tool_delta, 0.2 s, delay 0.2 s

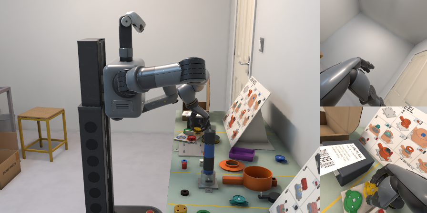R 188 543 1519, -15 98 8, 97 13 19, 32, tips 17 22 124, 26 71 124, 6 70 124, -13 42 57. L 131 335 1980, 74 -3 67, 64 31 -70, 96, tips 17 13 122, 29 -106 123, 6 -107 125, -18 -107 121. Base. Camera 582, 0 27 96, 100 0 0

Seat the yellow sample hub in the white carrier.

R497503506501500500486t501515497i500493499m500492498r500499500 L500500500 B500500500
